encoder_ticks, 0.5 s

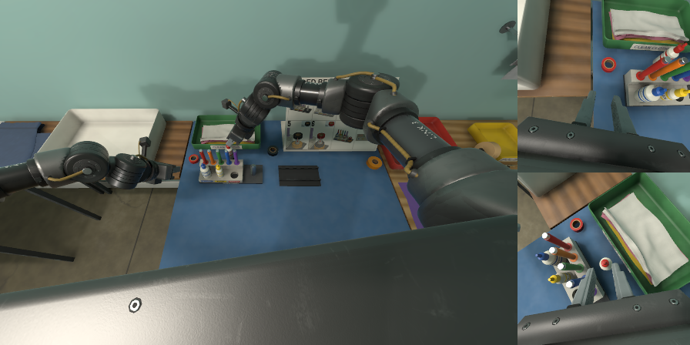R joints 76 11 -93 74 -51 -11 86, 617 25 130, 24 44 -87, 88 -48 0, 28. L joints 69 51 -99 115 -37 -40 112, 533 250 106, 53 -21 -82, -35 -94 1, 28. Torso joints 803. Camera 117 -10 703, 51 -7 -86, -14 -99 0
2915,2170,995,2894,1467,1923,3022,28,2836,2634,927,3357,1626,1589,3317,28,803

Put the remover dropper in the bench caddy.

2887,2121,957,2792,1524,1949,2978,28,2837,2634,927,3358,1625,1590,3318,28,802
